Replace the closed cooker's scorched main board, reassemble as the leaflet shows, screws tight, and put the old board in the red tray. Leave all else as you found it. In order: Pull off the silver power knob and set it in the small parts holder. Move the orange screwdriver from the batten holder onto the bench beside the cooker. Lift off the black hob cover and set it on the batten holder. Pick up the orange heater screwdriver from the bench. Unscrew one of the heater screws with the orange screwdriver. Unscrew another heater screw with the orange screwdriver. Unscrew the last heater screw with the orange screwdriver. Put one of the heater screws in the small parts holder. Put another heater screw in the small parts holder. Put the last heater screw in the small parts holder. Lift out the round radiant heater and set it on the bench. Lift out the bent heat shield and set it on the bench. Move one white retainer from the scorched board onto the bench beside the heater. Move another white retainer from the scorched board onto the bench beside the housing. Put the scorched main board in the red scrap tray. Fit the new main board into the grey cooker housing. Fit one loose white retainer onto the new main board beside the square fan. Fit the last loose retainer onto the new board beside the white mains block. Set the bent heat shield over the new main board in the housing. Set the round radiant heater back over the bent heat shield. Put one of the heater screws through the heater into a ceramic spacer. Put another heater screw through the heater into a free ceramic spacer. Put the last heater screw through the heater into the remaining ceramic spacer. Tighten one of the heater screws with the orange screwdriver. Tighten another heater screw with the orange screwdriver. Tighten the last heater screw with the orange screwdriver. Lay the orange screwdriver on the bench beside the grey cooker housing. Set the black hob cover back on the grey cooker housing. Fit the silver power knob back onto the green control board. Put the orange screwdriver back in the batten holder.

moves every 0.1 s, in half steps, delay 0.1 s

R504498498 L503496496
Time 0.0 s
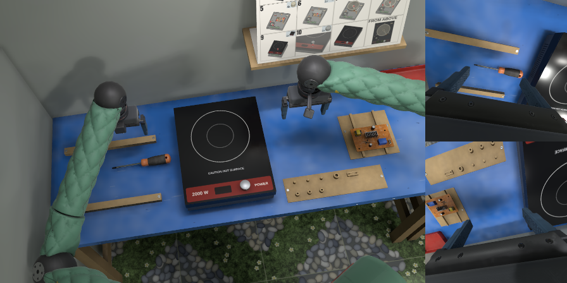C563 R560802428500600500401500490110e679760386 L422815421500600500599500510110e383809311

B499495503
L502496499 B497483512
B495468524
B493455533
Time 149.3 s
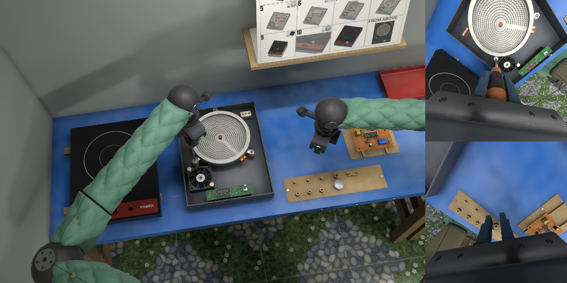C563 R574825410500600500544500590017e698766392 L474803408500600500552500414029e406754302

L503494496500614500500
L503496496500616500500
L502496499502612499500
L501496497502612499500e504488512
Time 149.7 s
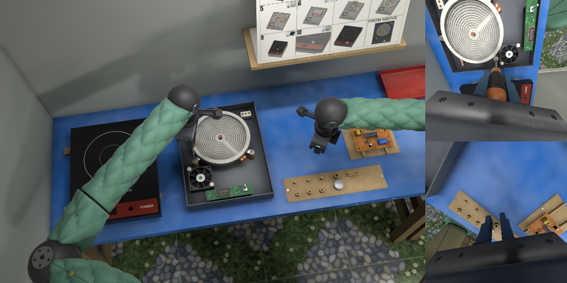C563 R573825410500600500544500590017e698766392 L475803408500600499471500404029e405751302

L501496497500614500500
L501496497500614500500
L504498498500608500500
L502504499502568499500
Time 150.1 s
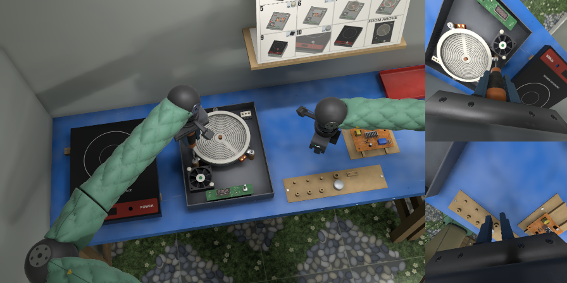C563 R573825410500600500544500590017e698766392 L474803408500600499410500456029e405748302

L504510498500522500500
L501508497500486500500
L504504498500462500500e505504509
L504504498500430500500
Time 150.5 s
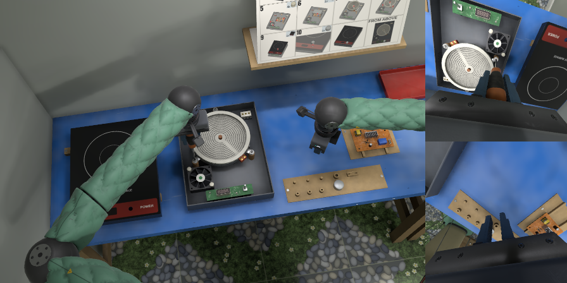C563 R574825410500600500544500590017e698766392 L474804408500600500402500480029e405748302

L504504498500402500500
L502504499500388500500
L502504499500382500500
L502504499500382500500e509518509
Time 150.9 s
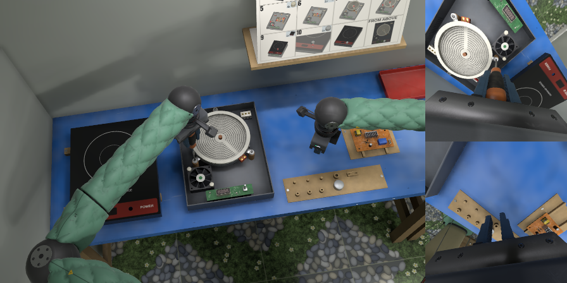C563 R574825410500600500544500590017e698766392 L475804408500600500432500427029e405750302

L502504499502384499500
L502504499502382499500
L502504499500384500500
L502504499500386500500e508520507
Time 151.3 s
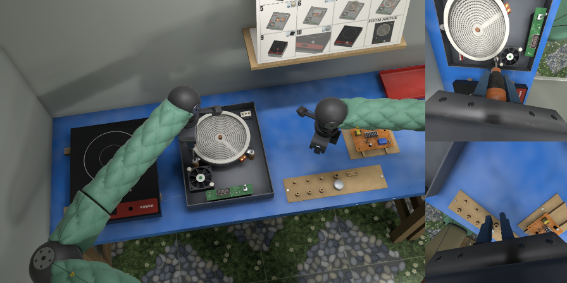C563 R574825410500600500544500590017e698766392 L474804408500600500509500400029e406753302

L502504499502384499500
L501504497502384499500
L501504497502386499500
L501504497500384500500e511522508
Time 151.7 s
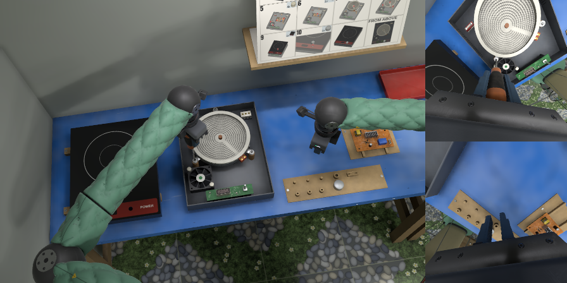C563 R574825410500600500544500590017e698766392 L474804408500600500579500439029e406756302

L502504499500384500500
L504504498500384500500
L503504496501384502500
L501504497502384499500e509520504
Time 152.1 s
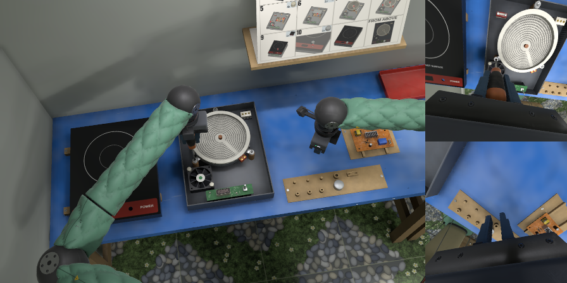C563 R574825410500600500544500590017e698766392 L474804408500600500599500517029e407760301

L501504497502382499500
L501504497502384499500
L503504496500386500500
L501504497500384500500
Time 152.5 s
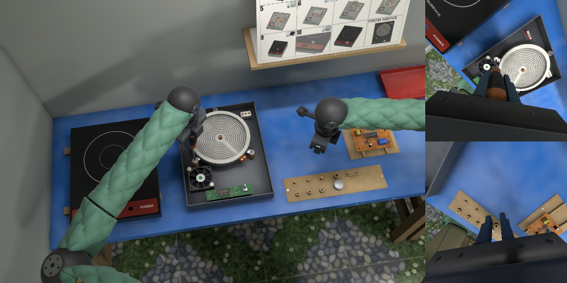C563 R574825410500600500544500590017e698766392 L474804408500600500554500584029e409763301

L503504496500392500500e513524507
L503504496500430500500
L503504496501470502500
hold
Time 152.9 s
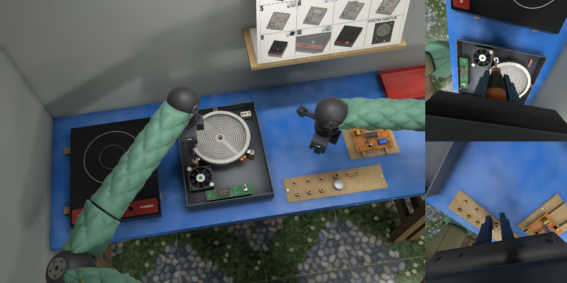C563 R574825410500600500544500590017e698766392 L474804408500600500488500599029e410767301

L502504499500498500500
L502502499
L502494499
L503488496500502500500
